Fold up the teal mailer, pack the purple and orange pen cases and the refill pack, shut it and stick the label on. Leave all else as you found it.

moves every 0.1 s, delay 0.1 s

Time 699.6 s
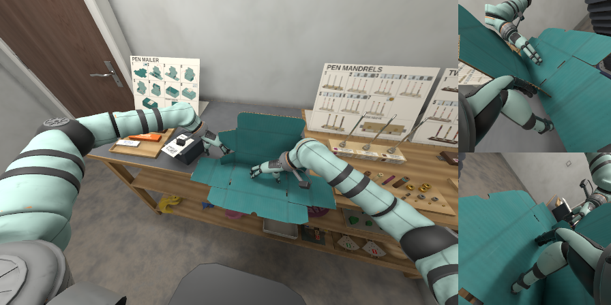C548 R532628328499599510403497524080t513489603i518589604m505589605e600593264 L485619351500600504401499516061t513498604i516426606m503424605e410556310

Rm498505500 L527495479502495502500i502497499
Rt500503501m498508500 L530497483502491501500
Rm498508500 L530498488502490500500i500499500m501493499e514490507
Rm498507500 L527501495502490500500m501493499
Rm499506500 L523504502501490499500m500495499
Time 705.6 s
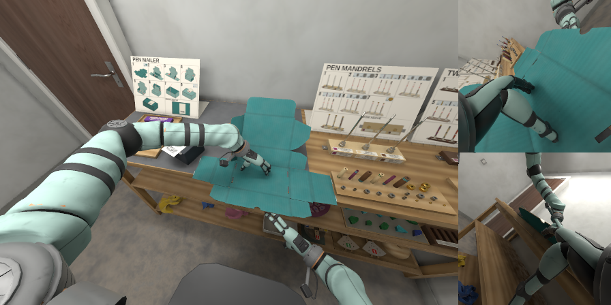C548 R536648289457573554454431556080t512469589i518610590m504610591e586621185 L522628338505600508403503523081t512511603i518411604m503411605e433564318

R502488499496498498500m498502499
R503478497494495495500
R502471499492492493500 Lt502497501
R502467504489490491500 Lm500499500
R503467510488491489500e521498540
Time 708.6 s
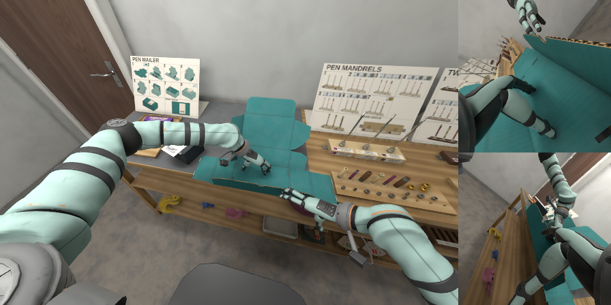C548 R553623293478596520428470563080t512469589i518610590m500611591e613608210 L522628337505600508403503523081t512507604i517417606m503411605e433563318

R542508487489484485500m502500500e528463507 Lt501499500i501498499m501501500
R539506488489485485500m502500500e523466509 Lt501500500i501497499
R524503492493490490500
R508500497 Lt501500500m500499500
Li500498500m500499501
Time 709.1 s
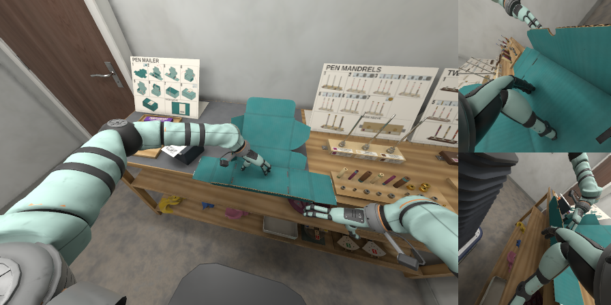C548 R573628286496600503411495546080t512469589i518610590m503610591e625592210 L522628337504600508403502523081t512509604i518414605m503412605e433563318

Lt501500500
hold
Lt501501500
R499500501 Li500498499
hold
R499500501
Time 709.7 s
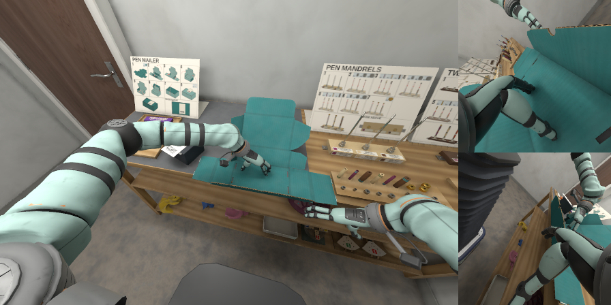C548 R573628285497600502411497545080t512469589i518610590m503610591e625592211 L522628337505600508403503523081t512509604i518413605m503412605e433564318

hold
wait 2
Rt489507505
Rt489515510
Rt491519511
Rt498518509
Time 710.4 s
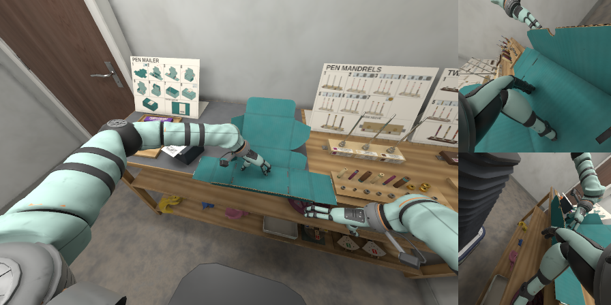C548 R573628286497600502411497545080t504475594i518610590m503610591e625592211 L522628337505600508403503523081t512509604i518414605m503412605e433564318

Rt502527508
Rt505535506
Rt506535502
Rt506533498
Rt505522497
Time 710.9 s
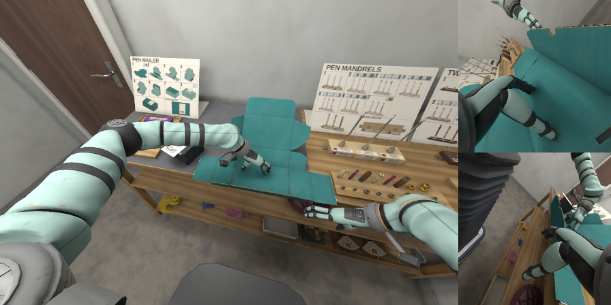C548 R573628286497600502411497545080t505517606i518610590m503610591e625592211 L522628337505600508403503523081t512509604i518414605m503412605e433564318

hold
hold
R501502510
R504504521t500501499
R508499525500498500500t500503498
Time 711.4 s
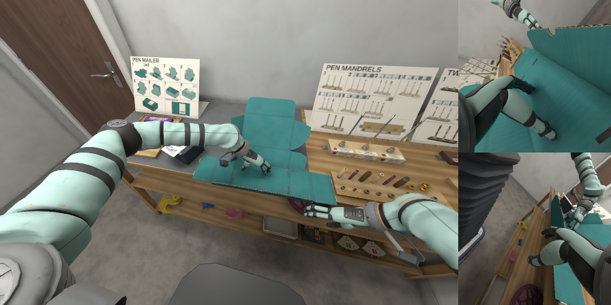C548 R574629288497600502411496545058t510539603i518610590m503610591e625593213 L522628337505600508403503523081t511509604i518414605m503412605e433564318

R509492526500496499500t501505497
R504486527497494492500t502506496
R498483529494493486500t502507496
R494487530496492489500
R492492530499490496500t501503498
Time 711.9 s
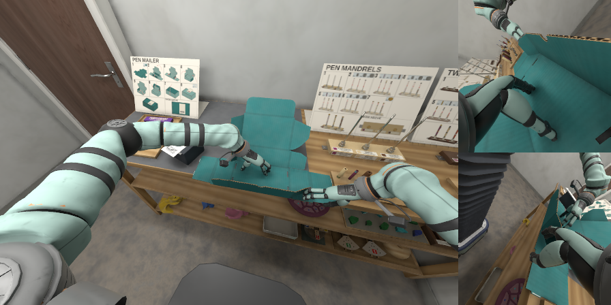C548 R577625302508600497407508537051t512546599i518610590m504610591e624588232 L522628337505600508403503523081t512509604i518414605m503412605e432564318

R488495528500489499500
R484496526500489500500
R481497522501488500500t498500500e480504530
R478499518501487500500t497500500
R477501512501487500500t497499500
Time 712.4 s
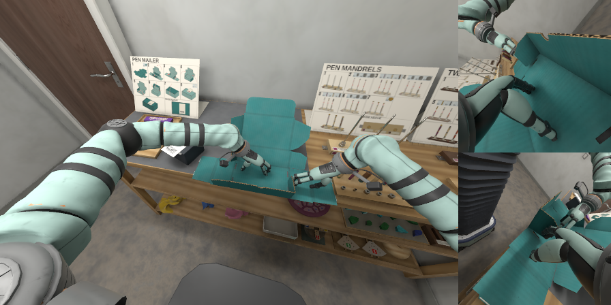C548 R570623316512599498402512516048t513549597i518610590m504609591e616587251 L522628337505600508403503523081t512509604i518414605m503412605e433564318

R478501506500488500500t498498501
R484500502500492500500t498498501
hold
R507498499500504500500t498499501
R519497497500511500500t498499501
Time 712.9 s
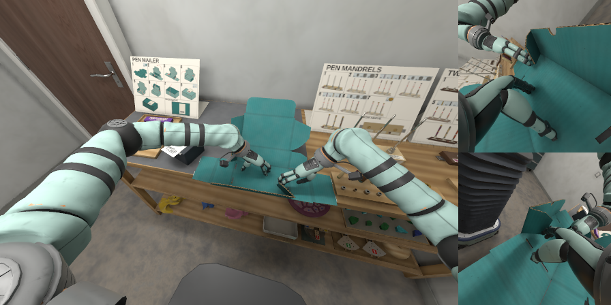C548 R561623320512599500401512498050t509547598i518609590m503610591e610588259 L522628337505600508403503523081t512509604i518414605m503412605e433564317

R524498490500515500500t499499501
R525497484500515500500
R528490485500511501500
R530483492500508501500
R529482506500506501500t501501499
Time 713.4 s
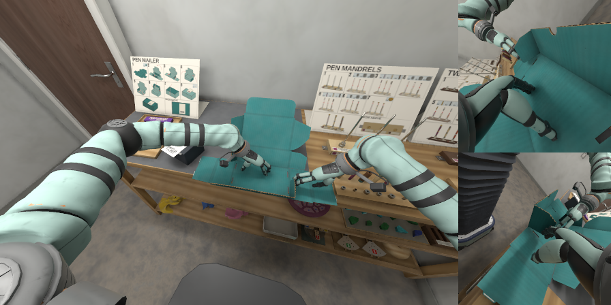C548 R574621314511599498403511521051t507546599i518610590m503610591e619586247 L522628337505600508403503523081t512509604i518414605m503412605e433564318

R527485520500504500500
R524488529t501502499
R520490533500501499500t501502499
R517492535t501502499
R515495537500500499500
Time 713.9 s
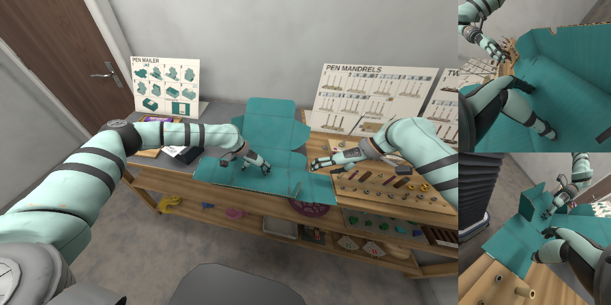C548 R589614325510599497405510528050t508548598i518610590m503610591e620579252 L522628337505600508403503523081t512509604i518414605m503412605e433564318

R514504535500499500500
R512514532502498502500
R510521529503498503500t500499500
R506524525502499504500t500499501
R495520517502499503500
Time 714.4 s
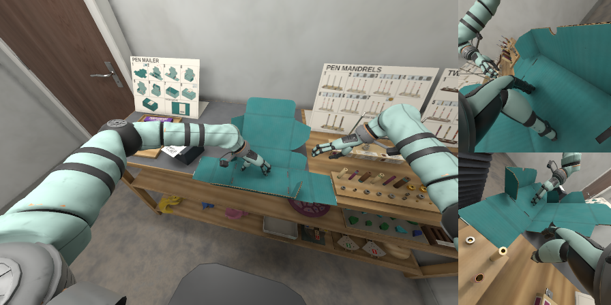C548 R597619343506600498404506526048t509549597i518610590m503610591e606575270 L522628337505600508403503523081t512509604i518414605m503412605e433564317

R485514510502498502500t500499501
R482510505501497501500t499498501
R483507503501498501500
R490503501
hold
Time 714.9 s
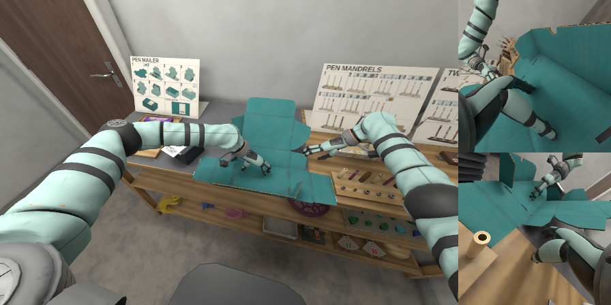C548 R591627349500600500403500523051t508547599i518610590m503610591e597575277 L522628337505600508403503523081t512509604i518414605m503412605e433564317

Rt500501500
Rt501501499
Rt500501499
hold
Rt500501499
R499499499
hold
Rt501501500
hold
Rt500500501
R498498495500499500500t499498501
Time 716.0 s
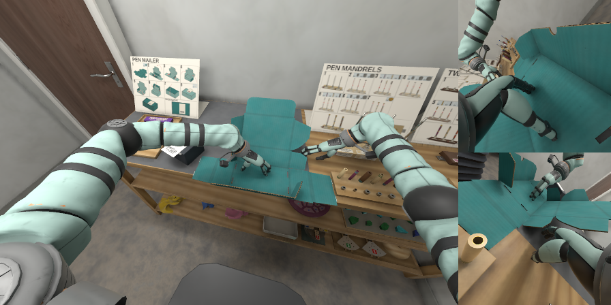C548 R590627349500600500403500523049t509549598i518610590m503610591e597576276 L522628337505600508403503523081t512509604i518414605m503412605e433564317

R496497487500498500500
R495497482500498501500t498498501
R495496483t499499500
R494493483500499500500
R490489480501499498500
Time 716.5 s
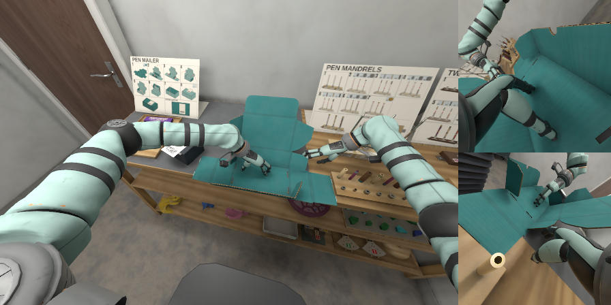C548 R588626342500600501402500520051t507546599i517610590m503610591e604581269 L522628337505600508403503523081t512509604i518414605m503412605e432564317

R489489482501500497500t501502499
R494494491
hold
hold
hold
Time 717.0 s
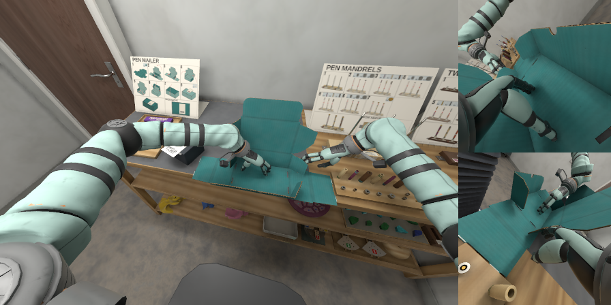C548 R585622336503600502402503520049t508548598i517610590m503610591e610584261 L522628337505600508403503523081t512509604i518414605m503412605e432564317

hold
R490495491500501497500t500499500
R480492482500503495500
R476493482500505496500
R475495486501506498500t501500501
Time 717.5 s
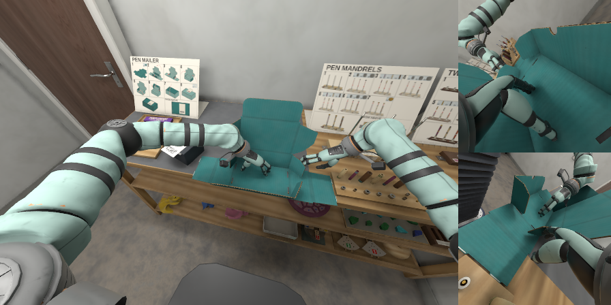C548 R581621332507600502403507523049t508548597i516609590m503610591e613584258 L522628337505600508403503523081t512510603i518414605m503412605e432564317

R474497490501508499500
R474499493501509500500t500499501
R481500496501507501500t499498501
hold
R506499502500497500500t499499500
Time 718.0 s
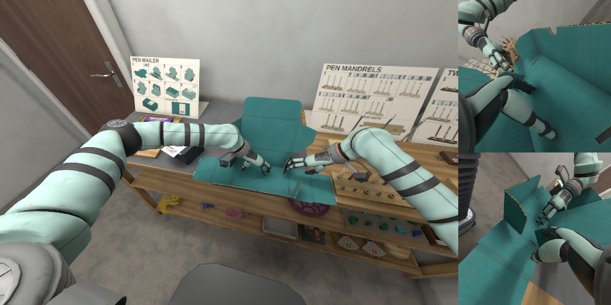C548 R569620327510599503407508537050t509547599i518610590m503609592e615587254 L522628337505600508403503523081t512509603i518414605m503412605e433564318

R517498504499492500500
R522499507498491500500t500501499
R523500506498494501500t501502499
R523503490500504505500
R524504473502514509500t501502499e519514458
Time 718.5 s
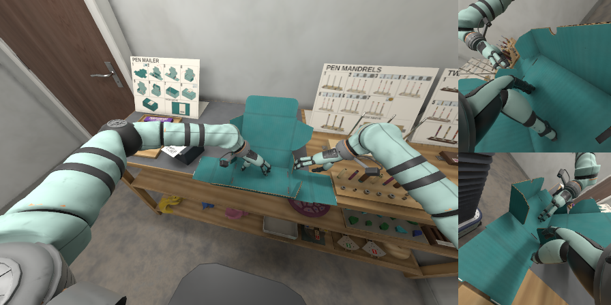C548 R577620329508600502404507527050t508547598i518610590m503610591e615585256 L522628337505600508403503523081t512509603i518414605m503412605e433564317

R525505465502518512500
R523505466501517512500
R513503480501510507500
R503501494t500499500
hold
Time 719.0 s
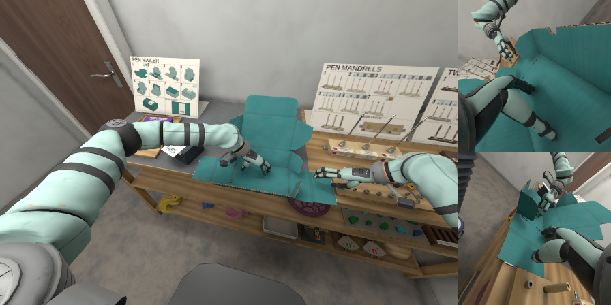C548 R588622315491599506414489551049t509549597i518610590m503610591e623590232 L522628337505600508403503523081t511510603i517414605m503412605e432564318

Rt500499501
Rt499499501
hold
R497502492502503503500t502459508i500477514m500475513 L497499497499496504500t501501500m500498500e503489502
R493508478506509507500t502448506i500478514m500481513 L496483493498490509500t501503499i500495498m500497499
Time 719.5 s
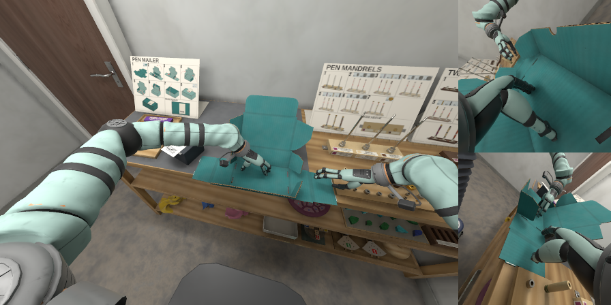C548 R588622314491599506415489551051t508546599i518609591m503609592e624590231 L522628337504600508402502522081t511509604i517414605m503411605e433564317

R491511467509512510500t503448500i500488508m500491508 L497473489497484513500t501505498i500492497m500496499
R491511462510512511500t503464492i500505497m500506497 L497473485496481516500m500496498
R490512461509512511500t506472489i500514492m500512493e479525442 L496478484496479517500t500503498i500495497
R489513463509513511500t502479488i500516489m500511492 L496482485496477517500
R489515467510513511500t500486491m500511492 L497486487495476515500
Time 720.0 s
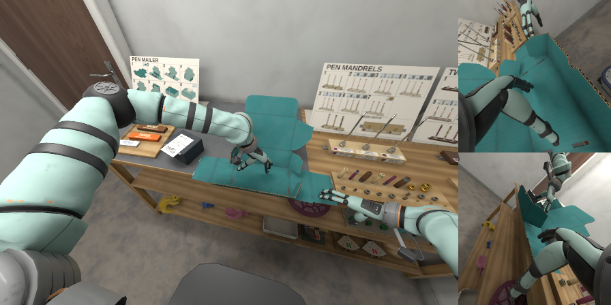C548 R583629296476593526433465565080t515479598i518602597m503602598e618601203 L519616330476597498404476489081t513515601i517408603m503406603e439542319

R489519471510512511500t498493493m500507494 L498490486496474511500e522473495
R488524480510509509500i500502498 L498493485497473507500e517475494
R487531493510506508500 L498496485498472504500e514478493
R486536502509505507500t499500499 L499498485498472502500
R485536505509504506500t500500499 L499500485498472502500
